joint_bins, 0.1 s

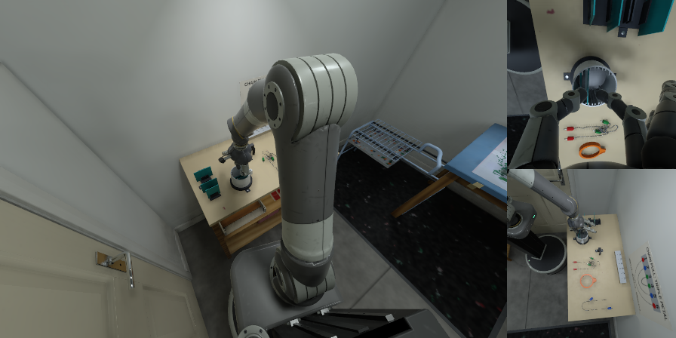R joints -3 18 5 118 -11 43 -21, 549 66 129, 12 4 -99, 95 29 13, 14, tips 0 -20 176, 30 121 161, 0 18 178, -30 120 161. Torso joints 772. Camera 13 137 777, 62 -16 -77, -25 -97 0

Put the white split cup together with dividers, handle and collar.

122 131 129 121 125 133 135 26 128 128 128 128 129 127 128 128 128 128 129 127 128
